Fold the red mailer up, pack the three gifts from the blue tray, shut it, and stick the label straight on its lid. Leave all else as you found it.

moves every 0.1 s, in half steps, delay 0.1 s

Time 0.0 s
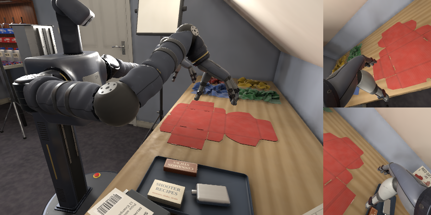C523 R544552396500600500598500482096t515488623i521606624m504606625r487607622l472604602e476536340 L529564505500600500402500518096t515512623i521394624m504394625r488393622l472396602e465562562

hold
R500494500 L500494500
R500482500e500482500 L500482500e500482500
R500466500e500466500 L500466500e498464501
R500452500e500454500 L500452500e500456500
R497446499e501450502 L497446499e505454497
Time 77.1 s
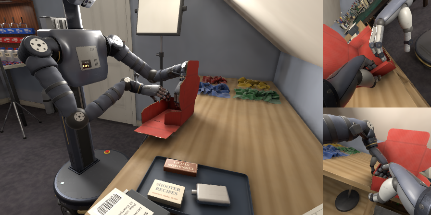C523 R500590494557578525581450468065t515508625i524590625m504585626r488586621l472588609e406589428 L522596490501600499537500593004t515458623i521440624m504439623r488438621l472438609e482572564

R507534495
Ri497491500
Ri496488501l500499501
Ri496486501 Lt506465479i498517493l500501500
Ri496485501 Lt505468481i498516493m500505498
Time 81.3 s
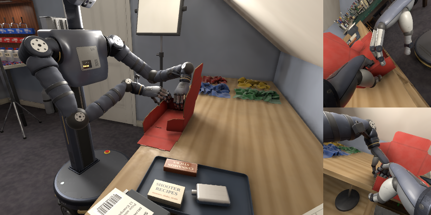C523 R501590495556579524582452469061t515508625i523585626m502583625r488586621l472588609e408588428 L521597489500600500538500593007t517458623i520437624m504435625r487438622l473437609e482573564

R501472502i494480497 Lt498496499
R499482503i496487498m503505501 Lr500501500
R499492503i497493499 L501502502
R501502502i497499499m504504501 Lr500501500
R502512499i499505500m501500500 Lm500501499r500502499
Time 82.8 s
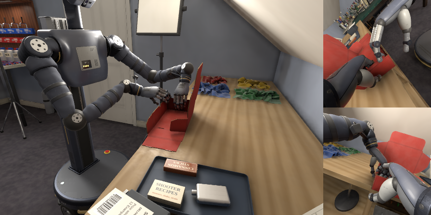C523 R499591493558578525581449470066t515508625i527597624m503581625r488586621l472588609e404589425 L521597490500600500537500593006t515457623i520436625m504436625r488438622l473437609e482573564

Ri493486502
Ri492483502 Lr500502499
R507528488i491481501m500501500
R505532489i491479501
R504534488i491477501
R501538487i492474500 Lr500501500
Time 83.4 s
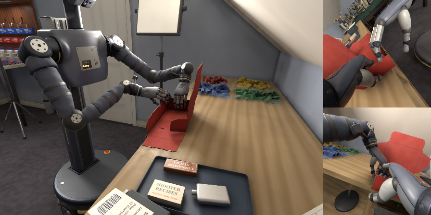C523 R499591493559577526581449470068t515508625i526597624m504585626r488586621l472588609e404589425 L521597490500600500538500593006t515457623i520436625m504436625r487438622l473437609e482573564

R501540487i492472500
R501542487i492469500
R499544488i491467499 Lr500502499
Ri491464498
Ri491461498 Li500506499
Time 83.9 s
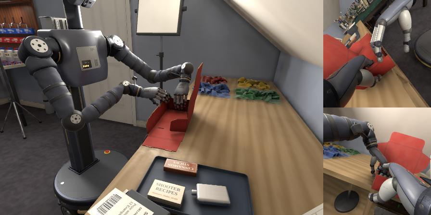C523 R499591493560576526580447471069t515508625i525598624m504585626r488586621l472588609e403590425 L521597490500600500538500593006t515457623i520436625m504436625r487438622l473437609e482573564

Ri492459497
Ri492457496 Lr501501500
Ri492457495l501500500 Lt500492497i500509497m500502499
Ri492457495 Lt502479490i500515494m501505498r501503499l500501500
Lt504466480i500523490m501509496r500506498l500502499
Lt504465479i500524490m501509497
Rl499500500 Lt504466479m500509497l500502500
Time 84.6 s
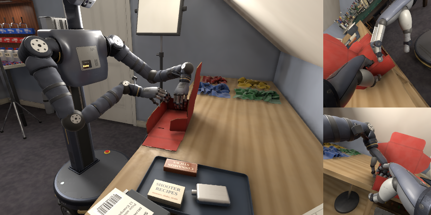C523 R499591494560576526580447471068t515508625i523597624m504585626r488586621l473588609e403590425 L521597490501600499537500593003t516455623i522437625m504437624r487439622l473439608e482573564

hold
Ri493458495
Lt502474486i498519493m500506498r501504499
R500546483 Lt500491496i499506498m500502499r500501500
Ri493457495 Lt500501500i500499500m500499500r500499500l500499500
Lt500502500i501498500m500498500r500498500l500497500
Lt500503500i501497500m500497500r500497500
Lt500504500i500497500m500496500r500496500l500495500
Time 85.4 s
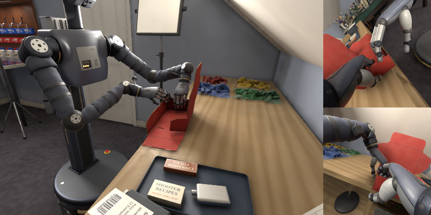C523 R499591494560576526580447472068t515508625i522597624m504585626r488586621l472588609e403590425 L521597490500600500538500593009t516458623i523433625m504435625r488436622l473437609e482573564

Lt500513501i499494500m500493500r500495500l500494500
Lt499513501i498494500l500494500
Ri494457495 Lt499511501m500498501r500499500
Li499501500m500502501l499498500
Rm501501500 Li500505500m500504500
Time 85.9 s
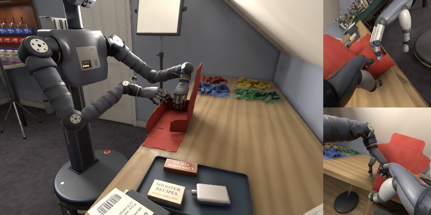C523 R498591493560576525579446471068t515508625i521597624m503585625r488586621l472588609e403590425 L521597490500600500538500593029t515472624i521427625m504429625r488432622l473430609e482573564

Rm502501500 Li500506500
Lt500501500m500502500
Li500503500
hold
Lt500505500i500498500m500496500r500495500l500495500
Lt500510500i500491499m500491500r500490500l500490500
Li500490499
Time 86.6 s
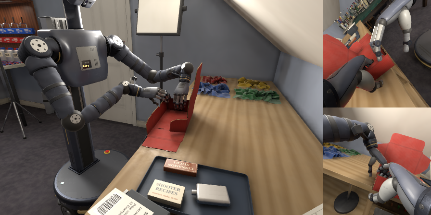C523 R498591493560576525579446471068t515508625i521597624m503585625r488586621l472588609e403590425 L521597490500600500538500593031t515476624i521430626m504430625r487430622l472427609e482573564

Rm502501500 Li500494500
Ll500499500
hold
Rm503501500 Li500501500
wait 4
L504504495
hold
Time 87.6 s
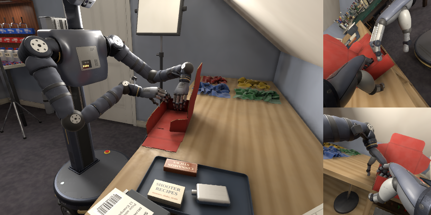C523 R498591493560576525579446471068t515508625i521597624m504585625r488586621l472588609e403590425 L521597490500600500538500593045t515483624i521423625m504423626r487422622l472420609e482573564

hold
hold
L509476492500486500500t500497500i500502500m500501500r500502500l500502500
Rm503501500 L512444489500474500500t501491499i500505499m500503499
L512424492500478500500t500497500i500502500m500502500
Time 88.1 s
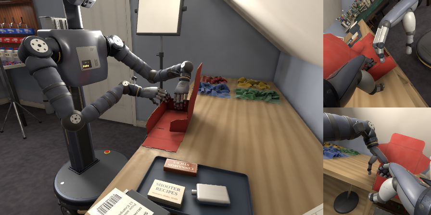C523 R498591493560576525579446471068t515508625i521597624m504585625r488586621l472588609e403590425 L522589489501600500527500596038t516478624i521426625m504425625r488424622l472422609e483572564

L507424500501492502500t500501500
Ri495457495 L510448518
L513482530
Rm503502500 L513514523
L507530507
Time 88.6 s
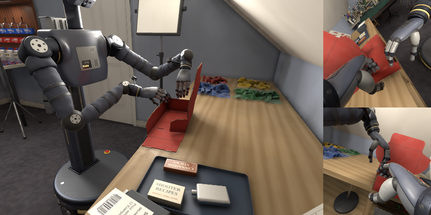C523 R498591493560576525579446471068t515508625i521597624m504586625r488586621l472588609e403590425 L524581493500600500525500597041t515481624i521425625m504425625r488424622l472422609e486568566

L506534498e487516499
L503532498
Rm503501500 L504536499
Ri495457495 L504540499i500498501m500499500
Li500497501
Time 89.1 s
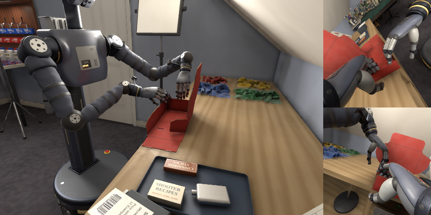C523 R498591493560576525580447471069t515508625i521597624m504586625r488586621l472588609e403589425 L524582493501600497525503597039t515481624i521427624m504427625r488424622l472422609e484570566

Li500496502m500497501
L506538501
Li500495502
Lm500496501
L508506497501500502500i500494502
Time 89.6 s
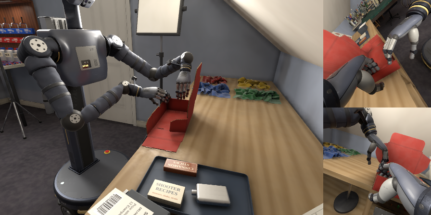C523 R498591493560576525580447471069t515508625i521597624m505586625r488586621l472588609e403590425 L524583493500600496525504597040t515481624i521427624m504426625r488424622l472422609e484570566

hold
Li500495501
Rm502501501 Li500502499m500501500
Li500503499
L505504497500500500500
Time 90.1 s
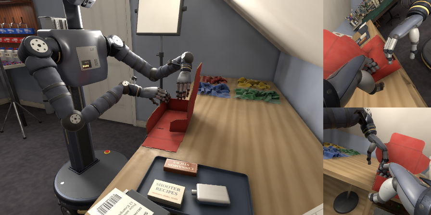C523 R498591493560576525579446471068t515508625i521596624m505585625r488586621l472588609e403590425 L524582493500600496525504597042t515481624i521424626m504424625r488424622l472422609e484570566

Li500501500m500501501
L504504499
Rm501501501 L504504499501500502500
R502546489t500497500i494460496m501504501r500503500l500502500 Lt500503500i500498500m500498500r500498500l500498500
R502534489m501505501 Lm501497500
R502522489m501505500r500502500
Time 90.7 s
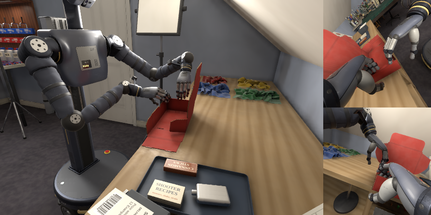C523 R498591493560576525580447471070t515506625i521596624m504586626r488588622l472590609e403590425 L524582493499600495525505597045t515483624i521423625m504424625r487423622l472421609e484570566

R502504489m501505500
R500486490 L502504496503500501500
R499468491 L502504499509500499500m499497501
R498450497501500509500i502483496m500498500e529482497 L499502503509500499500
R493446478501490509500i500512503m499498500 L499490503m499500500
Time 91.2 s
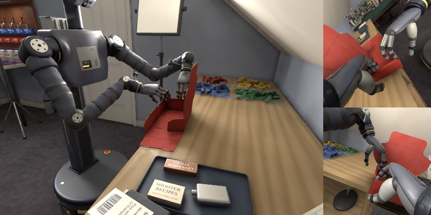C523 R498584491556580524582452469054t515505625i516558621m505591626r488589621l472590609e408587425 L525583493500600499525501597047t515484624i521423625m504421626r487422622l472420609e485569566

R481462455501476512500i502526505 L497480499
R469476419499462516500i503526504 L497478495
R460482396498452518500i504516501e458426347 L498480494
R455486385498448518500i503507500e441404339 L499486491
R451490383498450518500 L498492489
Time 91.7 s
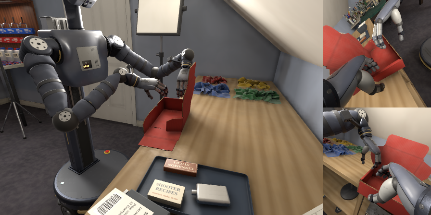C523 R490576471532587538594465501068t515505625i520587626m504589626r488589621l472590609e401572395 L524578492500600500525500597047t515484624i521422625m504422626r487422622l472420609e487567564

R445496385501456516500 L489500474502500499500
R445500388505462514500 L481504455502498499500
R443504389509466513500 L470510431503496498500
R445506392513470513500 L464516416504496499500
R451508407513476513500 L468522422504496499500
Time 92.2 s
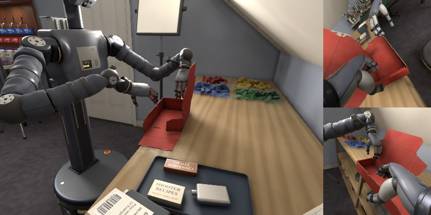C523 R475576445509588547592475530068t515505624i521588626m504589626r488589621l472590609e380551373 L519579481501600502523498597047t515484624i521422625m504422626r487422622l472420609e487569555

R459510429511482509500 L476526441
R468510457507488507500 L486542469
R476508475506492505500 L493560490
R483506485505494504500 L500570500
R484508487505496504500 L501570502
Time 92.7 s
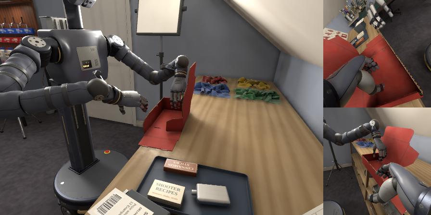C523 R466577431497584555589478540068t515505624i521588626m504589626r488589621l472590609e371551371 L515590470501600504522496597047t515484624i521422625m504422626r487422622l472420609e484574551

R485506486505498504500 L500556500
R485506486503498505500 L498540501
R486506490502496503500 L500526500
R487506492 L499518503
R492508491502498503500 L496518505i500499500
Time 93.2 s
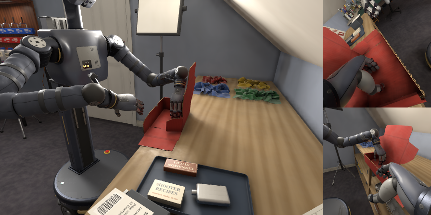C523 R462579428493582557588479542068t515505625i521588626m504589626r488589621l472590609e368551371 L515600470501600502522498598046t515484624i521424625m504423625r487422622l472420609e481576553

R494508492 L491518508504502499500
R495506493 L485518513504506499500m501499500
R495506496503498501500 L478518517506508501500i501498501
R496504498 L478518517
R499504498 L483518514506506501500i502500501
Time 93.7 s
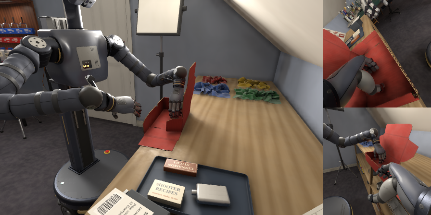C523 R460580427491580559588479542068t515505625i521588626m504589626r488589621l472590609e367552372 L512600472502600501525499597048t515484624i519421625m504422625r487422622l472420609e480577555

L487522509
L490526507
L492528506i503502500
Li503502501
hold
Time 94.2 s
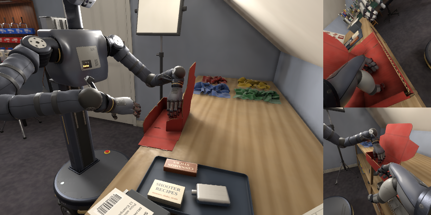C523 R459581426491580559588479542068t515505625i521588626m504589626r488589621l472590609e366552372 L512600472502600500526500597048t515484624i519421625m504422625r487422622l472420609e480578556

hold
R506504491500496500500 L484526511i504502501
R509508484500492500500 L476524514i504502501
R509512484500492500500 L477524513
R504520492 L485524510i504502501
R502550499 L491526508i504502501
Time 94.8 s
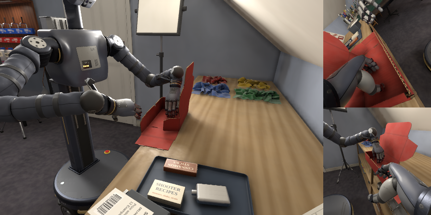C523 R461583424488580559586479546068t515505625i521588626m504589626r488589621l472590609e369553372 L509600473502600500526500597047t515484624i520422625m504422625r487422622l472420609e478578558

R506576501 L497530507
R541560489
R580526475 L497530507
R591504481e588504515 L497530507
R580500501498498501500
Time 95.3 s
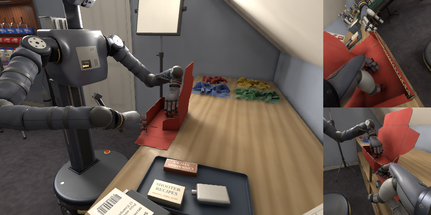C523 R471594421488580559586479546068t515505625i521588626m504588626r488588622l472590609e381559377 L509600473501600499526500597047t515484624i522423625m504422625r487422622l472420609e479578558

R569498526
R561500546m500500499 Li501500500
R542502561
R523502569500502500500 Li501499501
R499500569
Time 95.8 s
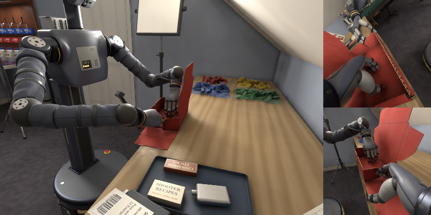C523 R485594433487580558586479547067t515505624i521587626m504587625r488588622l472590609e394561382 L509600473501600500526500597047t515484624i522423625m504422625r487422622l472420609e479578558

R481492561i501502500 Lt500500501i500499502
R480444531492502496500e485468474 Li500499501
R491400501485504493500
R498422489488502493500
R501474494 Li501498501
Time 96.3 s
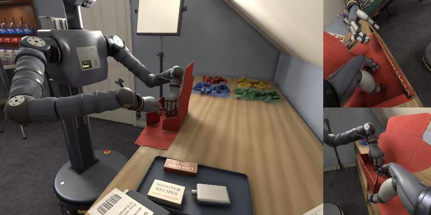C523 R482580440492584553586479547068t515505624i521588626m504588625r488588621l472590609e392554377 L509600473501600500526500596046t514484625i521423625m504422625r487422622l472420609e479579558

R503500498 Lt501501500
hold
hold
hold
R506504498 Lt502501500
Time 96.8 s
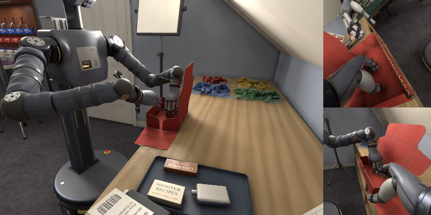C523 R482579440492585553586479547068t515505624i522588626m504588625r488588621l472590609e392553377 L509600473501600500526500596046t514484625i521423625m504422625r487422622l472420609e479579558

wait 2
Lt501501500
Li501497501
hold
Re499510506
Re499530516
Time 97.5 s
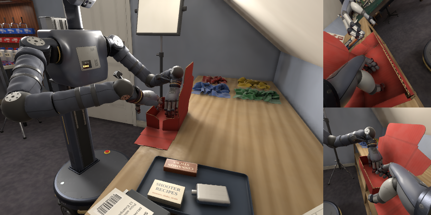C523 R482579439492585553586479547068t515505624i522588626m504588625r488588621l472590609e392554378 L509600473501600500526500596047t515484624i521423625m504422625r487422622l472420609e479578558

Re501546526
Re503554532
Re505554535
Re507552539
Re509550542 Li501497501
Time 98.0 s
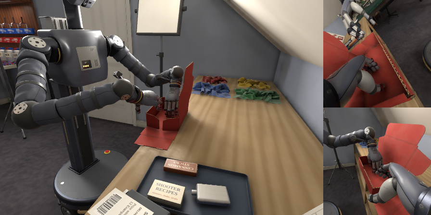C523 R482579439492585553586479547068t515505624i522588626m504588625r488588621l472590609e393568386 L509600473501600500526500596047t515484624i521423625m504422625r487422622l472420609e479579558

Re510548546
Re509534535
Li501496500
hold
Lt500501500
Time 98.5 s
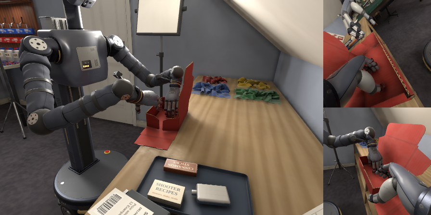C523 R482579439492585553586479547068t515505624i522588626m504588625r488588621l472590609e394575393 L509600473501600500526500596047t515484624i521422625m504422625r487422622l472420609e479579558

hold
R501502497500502500500t500497500i499503500m500504501r500503500l500503499 Lm499501501
R471502479492512496500t500489500i499511500m500512501r500511500l500510496 Li501497502
R432504454485524489500t500482498i500514499m500520499r500520499l500515492
R414508445483528485500t500479493i500523492m500520495r500522495l500516490
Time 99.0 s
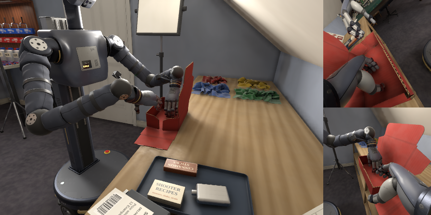C523 R478579436497587550588479543083t515498625i521596626m504596626r488596622l472596606e384575389 L509600473501600500527500596047t515484624i521422625m504422625r487422622l472420609e479579558

R414512450487528485500t500478490i500521489m500523489r500525488l499521484
R425518462494528487500t500477485i500525483m500519487r500522485l497521482 Li501496501
R433524473497528488500t500483487e373498509 Lt500499500
R437542483504526488500t500490492m500510492r500508493l498508492
R440564490510524486500l499504495
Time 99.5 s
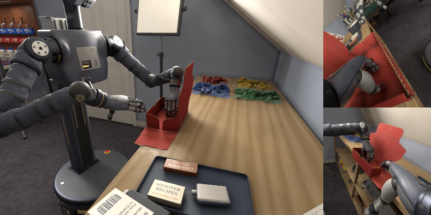C523 R457583425521589540593469520096t514468611i521628608m504625612r487629606l470621588e348575388 L508600473501600499526500596047t515484624i521423626m504423625r487422622l472420609e479578558

R449586496515522483500t500498497l499503496
R461602500512518479500t500499499
R480608499508516480500
R497606499503516479500e469538572 Li501495501m501500500
R511598498501512480500e495552578
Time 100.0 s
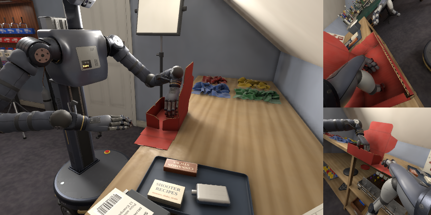C523 R448607425544579542587451500096t515463606i521630607m504630608r487631604l469625583e327579405 L508600473501600499526500596047t515484624i521423626m504422625r487422622l472420609e479578558

R518590498499508484500 Lt499500500
R532574493
R544558487
R554530483
R555504482500500500500 Li502496501
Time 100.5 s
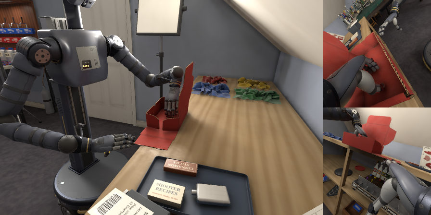C523 R455626423554574540582443496096t515463606i521630607m504630608r487631604l469625583e336591417 L508600473501600500526500596047t515484624i521422626m505422625r487422622l472420609e479578558

R539494486 Lm499500500
R517498493
hold
Lm500499500
R503498498t500503502i500498502m500498502r500498502l501498503 Li501496500
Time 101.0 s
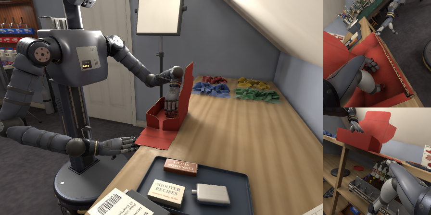C523 R461625421554574540582443496096t515463606i521630607m504630608r487631604l469625583e340592415 L509600473501600500526500596047t515484624i521422626m504422625r487422622l472420609e479578558

R505474489496492501500t500510508i500489509m500489509r500489509l502491510
R511444478490480500500t500512509i500489510m500488510r500488510l502491510
R527418465485466493500t500510508i500488509m500488509r500488509l502490510
R544400458481452484500t500507505i500487508m500488508r500488508l501490508
R563390464483440475500i500486508m499489507r500488507l500489509
